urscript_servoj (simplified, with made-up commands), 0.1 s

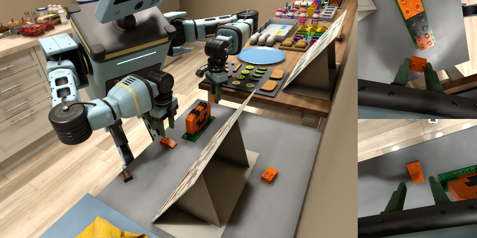R joints 114 18 -88 118 -98 92 -99, 375 -18 77, 0 1 -100, -33 94 1, 48. L joints 130 63 -98 138 92 -86 -30, 362 246 116, 0 0 -100, -97 25 0, 31. Torso joints 330. Base. Camera 1032 -372 652, -69 43 -58, 58 81 -8
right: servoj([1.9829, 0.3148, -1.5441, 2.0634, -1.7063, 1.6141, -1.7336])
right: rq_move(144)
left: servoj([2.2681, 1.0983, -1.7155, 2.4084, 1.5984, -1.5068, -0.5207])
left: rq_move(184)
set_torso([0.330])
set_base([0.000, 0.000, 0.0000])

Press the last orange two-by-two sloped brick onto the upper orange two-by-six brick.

right: servoj([1.9667, 0.3163, -1.5656, 2.0584, -1.7336, 1.5960, -1.7991])
left: servoj([2.3212, 1.0300, -1.7214, 2.4256, 1.6480, -1.5034, -0.0566])
left: rq_move(253)
set_torso([0.329])
set_base([0.000, 0.000, 0.0002])
